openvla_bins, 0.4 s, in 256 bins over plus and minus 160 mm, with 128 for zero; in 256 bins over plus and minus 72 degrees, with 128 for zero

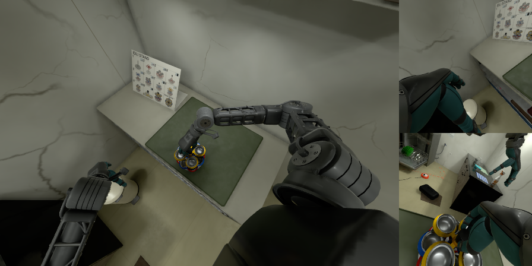R -52 91 697, 1 45 89, -81 52 -26, 24, tips 15 26 124, 23 65 125, 6 66 125, -10 41 58. L -346 172 548, 0 45 89, 76 57 -29, 96, tips 15 12 123, 21 -106 124, 4 -106 125, -13 -107 122. Base. Camera 1674, 0 -45 -89

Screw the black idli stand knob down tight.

127 128 129 128 164 198 26 128 128 128 128 128 128 128 128 128 128 129 127 128 128 128 128 128 128 255 128 128 128 128 128 128 128 128 128 128 128 128 128 128 128
